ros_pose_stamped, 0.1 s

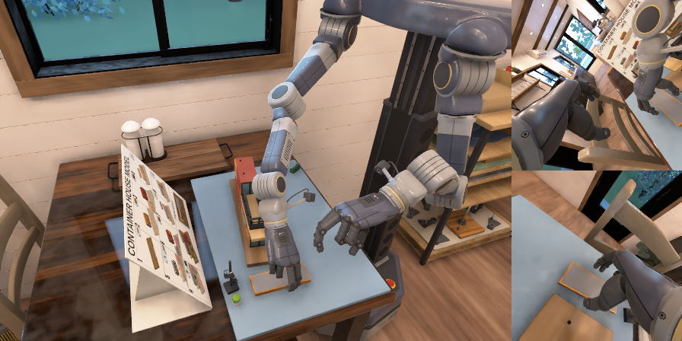R 552 184 46, 0 0 -100, 28 96 0, 67, tips 15 6 125, 24 87 126, 6 88 125, -10 40 66, -21 39 60. L 523 298 244, 43 8 -90, -84 40 -37, 68, tips 15 -5 125, 24 -88 125, 6 -88 126, -10 -40 66, -22 -39 60. Base. Camera 919 585 787, -44 -66 -61, -84 55 1
right_pose: {position: {x: 0.5521, y: 0.1839, z: 0.0457}, orientation: {x: 0.141, y: 0.990, z: 0.001, w: 0.000}}
right_gripper: {position: 0.0670}
right_thumb: {thumb_x: 0.0146, thumb_y: 0.0056, thumb_z: 0.1246}
right_index: {index_x: 0.0239, index_y: 0.0874, index_z: 0.1258}
right_middle: {middle_x: 0.0060, middle_y: 0.0877, middle_z: 0.1250}
right_ring: {ring_x: -0.0096, ring_y: 0.0404, ring_z: 0.0658}
right_little: {little_x: -0.0210, little_y: 0.0393, little_z: 0.0595}
left_pose: {position: {x: 0.5233, y: 0.2978, z: 0.2436}, orientation: {x: -0.543, y: 0.809, z: -0.089, w: 0.206}}
left_gripper: {position: 0.0680}
left_thumb: {thumb_x: 0.0148, thumb_y: -0.0052, thumb_z: 0.1245}
left_index: {index_x: 0.0239, index_y: -0.0880, index_z: 0.1253}
left_middle: {middle_x: 0.0065, middle_y: -0.0884, middle_z: 0.1256}
left_ring: {ring_x: -0.0101, ring_y: -0.0404, ring_z: 0.0661}
left_little: {little_x: -0.0217, little_y: -0.0387, little_z: 0.0599}
base: {forward: 0.0000, left: 0.0000, turn_left: 0.000}

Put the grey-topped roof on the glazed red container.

right_pose: {position: {x: 0.5522, y: 0.1826, z: 0.0458}, orientation: {x: 0.141, y: 0.990, z: 0.001, w: 0.000}}
right_gripper: {position: 0.0669}
right_thumb: {thumb_x: 0.0147, thumb_y: 0.0057, thumb_z: 0.1246}
right_index: {index_x: 0.0238, index_y: 0.0869, index_z: 0.1257}
right_ring: {ring_x: -0.0096, ring_y: 0.0406, ring_z: 0.0658}
right_little: {little_x: -0.0210, little_y: 0.0395, little_z: 0.0593}
left_pose: {position: {x: 0.5228, y: 0.2965, z: 0.2437}, orientation: {x: -0.542, y: 0.809, z: -0.089, w: 0.207}}
left_thumb: {thumb_x: 0.0149, thumb_y: -0.0047, thumb_z: 0.1245}
left_index: {index_x: 0.0239, index_y: -0.0877, index_z: 0.1253}
left_middle: {middle_x: 0.0064, middle_y: -0.0886, middle_z: 0.1256}
left_ring: {ring_x: -0.0101, ring_y: -0.0405, ring_z: 0.0662}
left_little: {little_x: -0.0214, little_y: -0.0386, little_z: 0.0599}
base: {forward: 0.0001, left: 0.0001, turn_left: 0.000}
